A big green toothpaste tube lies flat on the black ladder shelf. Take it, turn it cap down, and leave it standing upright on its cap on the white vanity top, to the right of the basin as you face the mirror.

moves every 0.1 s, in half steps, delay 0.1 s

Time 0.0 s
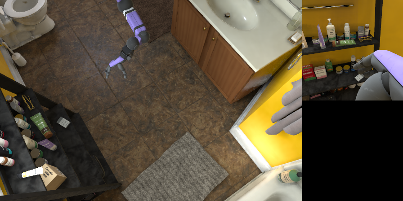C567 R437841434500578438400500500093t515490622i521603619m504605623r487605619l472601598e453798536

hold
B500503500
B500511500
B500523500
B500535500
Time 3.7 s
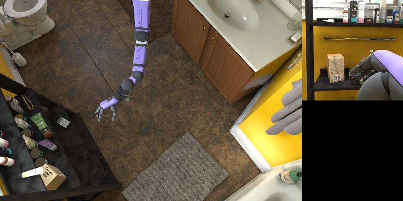C567 R424841365484566427409462485067t515507622i521588623m504589623r488589620l472590604e481803483

R388498520502494520500
R388498520503494518500
R388498522507494517500
R388500524509492517500
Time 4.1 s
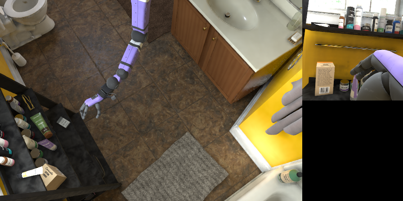C567 R401840369478566428415450480067t515506622i521589623m504589623r488589620l472590604e476803483

R388498522511492516500
R388498524513492516500
R390496521515492515500
R388496522517492513500
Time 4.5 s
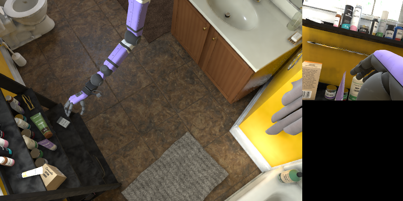C567 R378840374475569432423443471067t515506622i521589623m504589623r488589620l472590604e466801478

R388494520518492511500
R390488519518490511500
R392484519520490510500
R394478519520492508500
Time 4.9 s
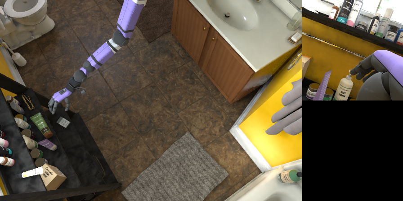C567 R355839379473575440430441458067t515506622i521589623m504589623r488589620l472590604e450795473

R402476519520492506500
R424478517517494503500
R445480513513496502500
R474490505
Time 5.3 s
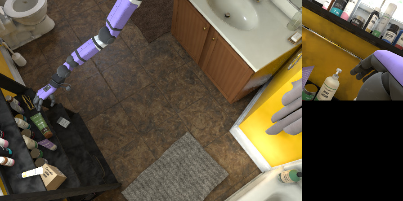C567 R336835383472581448435445448067t515506622i521589623m504589623r488589620l472590604e432785469

R490496502502498502500
hold
R500500500
hold
hold
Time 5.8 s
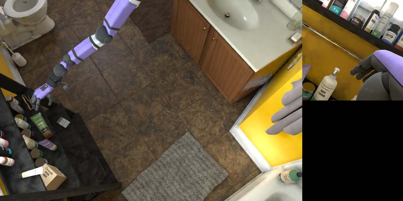C567 R334834384472582450436445446067t515506622i521589623m504589623r488589620l472590604e429782469

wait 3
Re504512501
hold
R500500500e507522503
Re507524503
Re507528503
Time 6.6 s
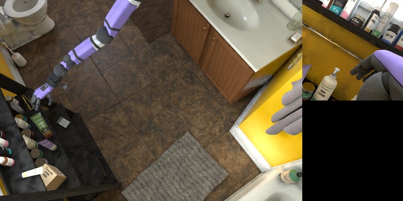C567 R334834384472582450436445446067t515506622i521589623m504589623r488589620l472590604e429784469

Re507526503
Re507526503
Re507530503
R500498500e507532503
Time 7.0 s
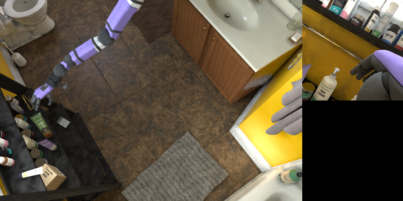C567 R334834384472582450436445446067t515506622i521589623m504589623r488589620l472590604e431790470

Re507534503
Re505534503
Re504536501
Re502538502
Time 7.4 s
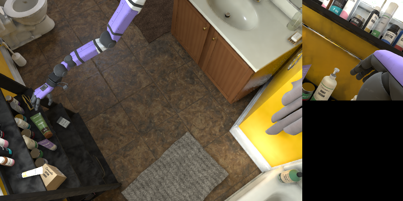C567 R334834384472582450436445446067t515506622i521589623m504589623r488589620l472590604e432797470

Re502540502
Re502540500
Re500540500
Re498540500
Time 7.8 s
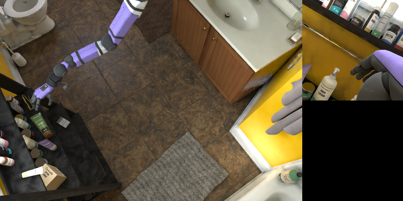C567 R334834384472582450436445446067t515506622i521589623m504589623r488589620l472590604e432805471

Re498540498
Re498540498
R500498498e496540499
Re495540497
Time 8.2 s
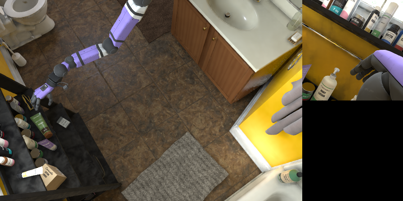C567 R334834384472582450436445446067t515506622i521589623m504589623r488589620l472590604e432813471

Re493538497
Re493538497
Re491538498
Re491538498
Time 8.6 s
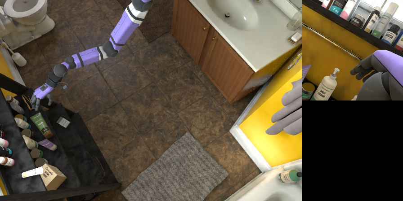C567 R334833383472582450436445446067t515506622i521589623m504589623r488589620l472590604e431821470

R498498500e491536496
Re489534496
Re489534496
Re489534496
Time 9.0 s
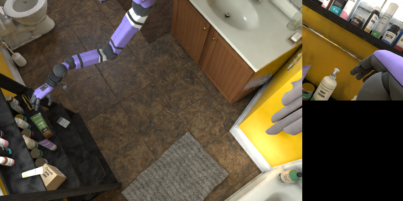C567 R334833383472582450436445446067t515506622i521589623m504589623r488589620l472590604e429829470

Re489534496
Re487532494
Re487532494
Re487530494
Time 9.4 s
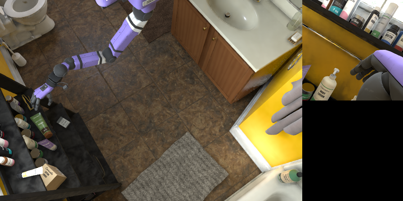C567 R334833383472582450436445446067t515506622i521589623m504589623r488589620l472590604e426836469

Re487528494
R500500500e487526494
Re485526495
Re485526495
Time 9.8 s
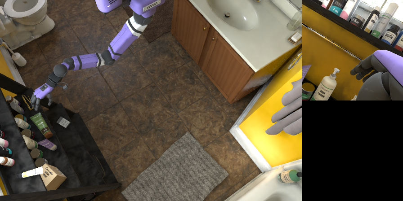C567 R334834383472582450436445446067t515506622i521589623m504589623r488589620l472590604e423841468

Re485526495
Re482524493
Re482524493
Re482522493
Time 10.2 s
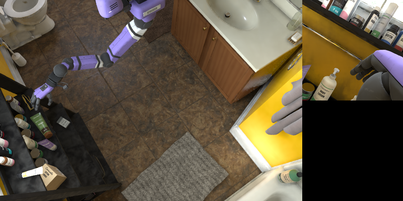C567 R334833383472582450436445446067t515506622i521589623m504589623r488589620l472590604e420847467

Re482520493
Re482520493
Re482520493
Re482518493
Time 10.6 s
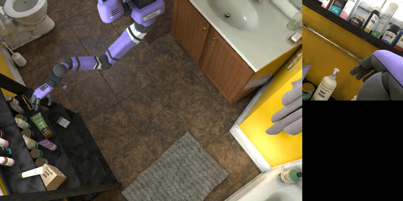C567 R334833383472582450436445446067t515506622i521589623m504589623r488589620l472590604e416851466

Re483516495
Re485512495
Re487512496
R500502500500502500500e489510496
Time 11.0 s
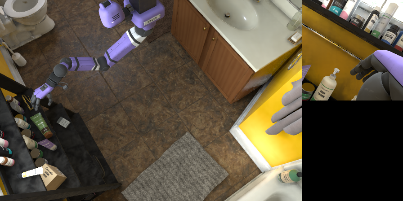C567 R334834383473582450436445446067t515506622i521589623m504589623r488589620l472590604e413854465

Re491510496
R500500500e491506498
Re489504498
hold
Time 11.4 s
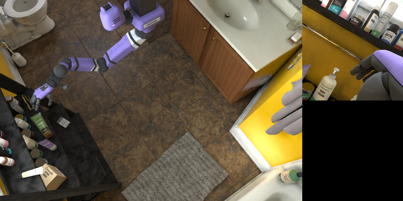C567 R334834383472582450436445447067t515506622i521589623m504589623r488589620l472590604e411856464

Re494504499
hold
Re494504499
R500502500
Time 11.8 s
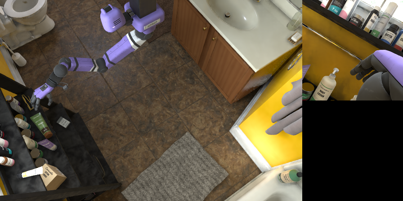C567 R334834383472582450436445447067t515506622i521589623m504589623r488589620l472590604e410857464

R500504500
hold
hold
hold
R500506500e496504501
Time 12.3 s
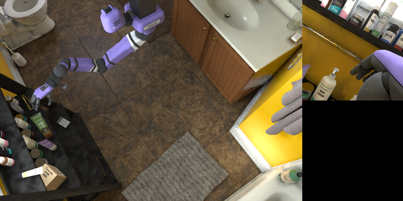C567 R334834383472582450436445447067t515506622i521589623m504589623r488589620l472590604e409858464

R500516500e496516501
R500532500e498530500
R500544500e500542502
R500556500e504552501
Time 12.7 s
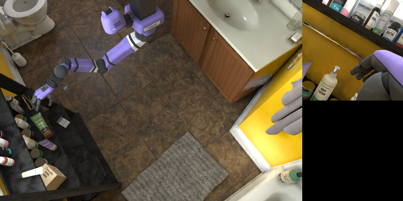C567 R334837384472582450436445446067t515506622i521589623m504589623r488589620l472590604e409861464

R500554500e502552502
R500550500e502548502
R500542500e500542500
R500542500e498540500
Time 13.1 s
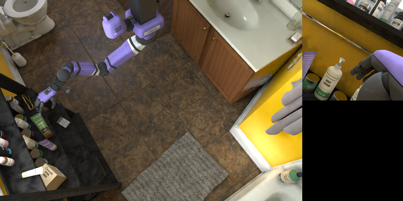C567 R334848384472582450436445446067t515506622i521589623m504589623r488589620l472590604e410872464

R500544500e498542500
R500544500e498542500
R500544500e498542500
R500544500e498544500
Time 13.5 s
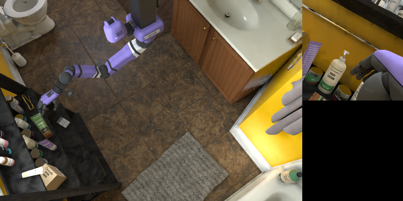C567 R334857384472582450436445446067t515506622i521589623m504589623r488589620l472590604e410880464

R500546500e498544500
R500540500e498542500
R500530500e494532499
R500516500
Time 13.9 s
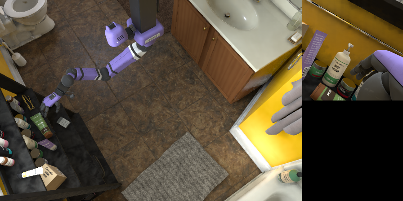C567 R334866384472582450436445446067t515506622i521589623m504589623r488589620l472590604e409890464

hold
hold
hold
hold
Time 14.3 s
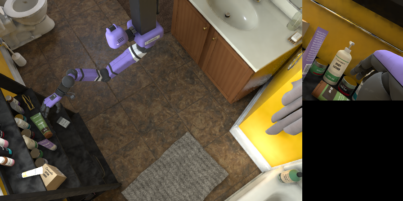C567 R334868384472582450436445447067t515506622i521589623m504589623r488589620l472590604e409892464

R487510486503502493500
R472520471507504484500
R454530454510508476500
R447536447511510473500
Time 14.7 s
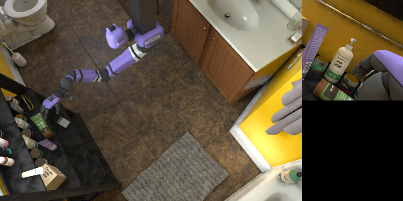C567 R332870381476584452432450446067t515506622i521589623m504589623r488589620l472590604e408889462

R447540447511512473500
R452538450510512476500
R457544455508510480500
R464556462507506484500
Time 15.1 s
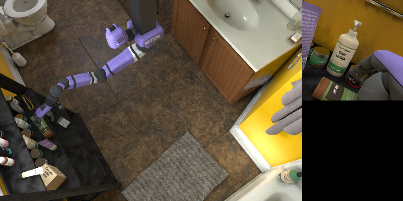C567 R321878371490591459420468449067t515506622i521589623m504589623r488589620l472590604e405873453

R476560472504504491500
R486552482
R494542489
R495534493
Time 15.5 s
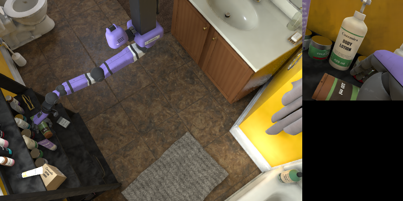C567 R316889365496593463417476450067t515506622i521589623m504589623r488589620l472590604e404862449

R495524495
R497512496
hold
Rt499501500
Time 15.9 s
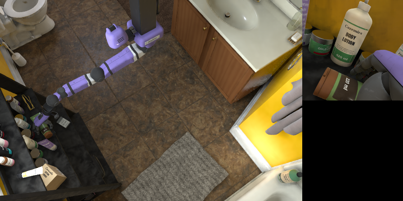C567 R315893364496593463417476450068t516505622i521589623m504589623r488589620l472590604e405860448

hold
Rt499506500i500495500m500495500r500496500l500496501
hold
Rm500495500r500496500l500497501
Ri500495500m500495500r500496500l500501500
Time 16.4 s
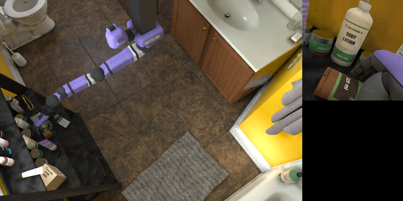C567 R315894364496593463417476450060t516509622i521584623m504585623r488586620l472586605e405860448

Ri500494500m500495500r500496500l500500501
Rt499503500m500495500r500496500l500497501
Rt499504500i500495500m500495500r500496500l500496501
Rt499505500i500495500m500494500r500495500l500495501
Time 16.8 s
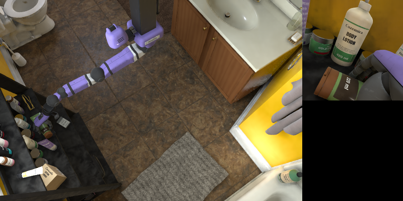C567 R315894363496593463417476450052t516511622i521578623m504579623r488582620l472585606e405861448

Rt499501500i500495500m500495500r500499500l500496501
Rt499500500i500495500m500499500l500498500
Rt499502500i500499500m500499500r500499500l500503499
Rt500517497i500493499m500495498l501500500
Rt501532492i499485497m500490497r500496499l500499500
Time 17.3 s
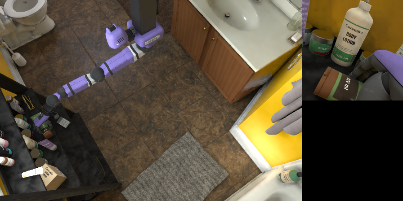C567 R315894363496593463417476450048t516511622i521574623m504576623r488580620l472582606e405861448

Rt503540486i499479495m500487496r500494499
Rt502538487i499478495r500493499
Rt502539486i500476494m501486496l500501500
Rl501502500
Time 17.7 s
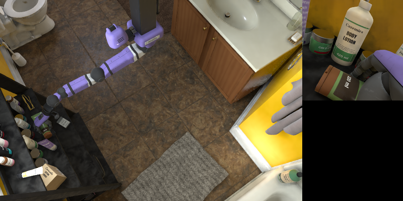C567 R315894364496593463417476450043t517516622i521574623m503575623r487578619l472581606e405861448

Rl500501500
R500494500t500534488i499478495l500499500
R505480503t499527493i499483497m500489498r501496500
R507462505
R507452507t499529491i499482496m500489497l500502500
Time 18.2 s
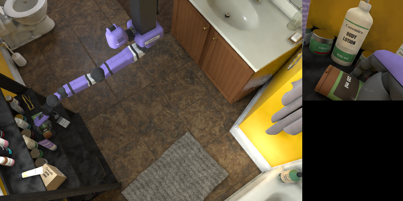C567 R316893364496593463417476450043t517516622i521574623m504575623r487578619l472582606e405862448

R507454505r500495499l500503499
R507462505t500533489i500480495m501488496r500494499
R505474503t500537487i500478495m501487496l500499500
Rt500539486i500477495
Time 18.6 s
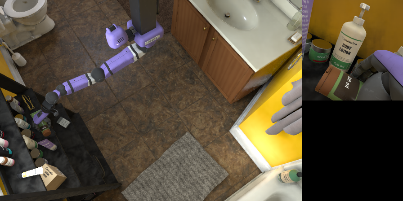C567 R317884365495593463417476450043t517515622i521574623m504574623r487577619l472584606e405863449

Rl500499500
R500500500m501487496l500502500
hold
R512496508
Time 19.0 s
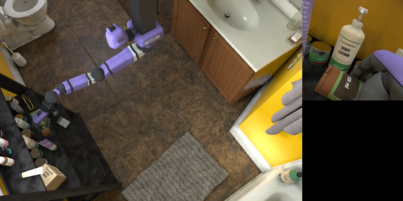C567 R317883365496593463417476450043t516515622i521573623m504574623r487577619l472583606e404862449

R530492521
R557492534l500498500
R579490542500498502500
R596494534497494505500
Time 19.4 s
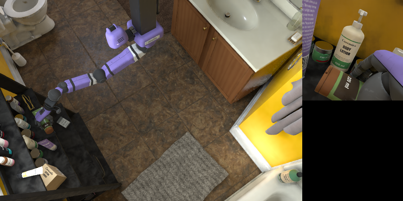C567 R324881369495593462417476450043t516515622i521573623m504574623r488578619l472584606e406872451

R605504518492488510500l500504499
R612514499488480512500m500487496l500486502
R617520481486476513500l500498501
R615520476484474513500
